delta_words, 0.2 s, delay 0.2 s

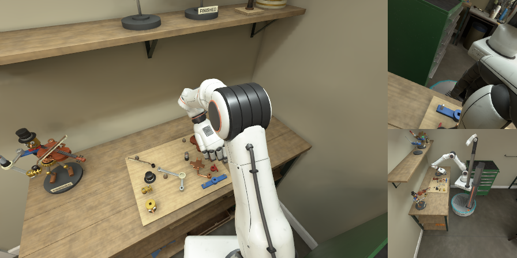R 121 668 498, 25 97 2, 41 -8 -91, 44, tips 22 22 176, 21 111 178, 9 62 105, -14 57 94, -30 55 84. Base. Head 0 45. Camera 803, 0 71 71, 100 0 0

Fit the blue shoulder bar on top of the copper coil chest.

R left 31 down 38 near 64 tipnear 2 cw 25 tipleft 2 open 1t500500500m500500500r500500500l500500500
